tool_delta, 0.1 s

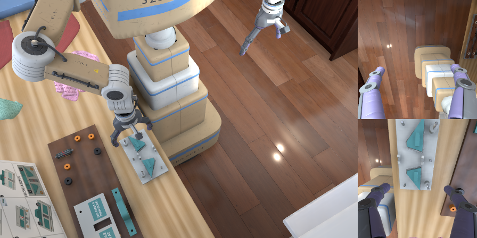R -165 976 504, 1 100 2, -87 2 -50, 107, tips 0 -62 146, 0 61 147. L 264 807 760, 0 100 0, -87 0 -50, 126, tips 0 75 146, 0 -74 147. Base. Camera 1778, -1 86 50, 100 1 0

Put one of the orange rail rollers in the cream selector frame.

R494508499500500500485t500506500i500489500 L500500500 B500500500
